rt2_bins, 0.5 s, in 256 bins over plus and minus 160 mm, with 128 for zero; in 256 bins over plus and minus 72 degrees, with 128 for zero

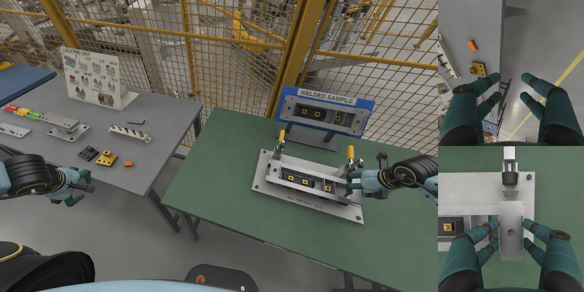R 471 -433 940, 28 -5 -96, -18 -98 0, 34, tips 19 -25 130, 19 25 130, -19 25 131, -19 -25 130. L 302 500 990, 27 30 -91, -96 4 -27, 32, tips 19 24 131, 19 -24 131, -19 -24 131, -19 24 131. Base. Camera 128 12 1506, 62 10 -77, 15 -99 0

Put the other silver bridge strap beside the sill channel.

0 127 129 117 127 129 128 213 128 128 128 128 128 128 128 128 128 128 128 128 128 128 128 128 128 128 182 128 128 128 128 128 128 128 128 128 128 128 128 128 128 128
